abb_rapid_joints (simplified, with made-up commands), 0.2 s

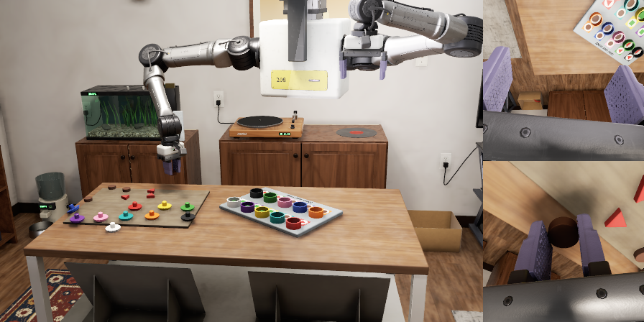R joints 51 90 -101 123 -123 50 -20, 248 -457 94, 0 0 -100, 91 -41 0, 28. L joints 107 57 -84 113 107 -105 59, 448 280 502, 0 0 -100, 0 -100 0, 94. Torso joints 717. Base. Camera 1875 496 705, -88 -36 -30, -37 93 -3
T_ROB_R: MoveAbsJ [51.4,89.5,-101.4,122.8,-123.2,50.1,-20.3], v10, fine, tool0;
T_ROB_R: g_MoveTo 28.4;
T_ROB_L: MoveAbsJ [106.9,57.0,-84.2,112.9,106.7,-104.5,58.6], v10, fine, tool0;
T_ROB_L: g_MoveTo 94.0;
Set_torso [716.8];
Set_base [0.0,0.0,0.0];

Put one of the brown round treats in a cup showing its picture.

T_ROB_R: MoveAbsJ [52.1,86.4,-99.1,129.6,-126.0,57.3,-11.9], v300, fine, tool0;
T_ROB_R: g_MoveTo 24.8;
Set_base [-0.1,-0.1,0.0];
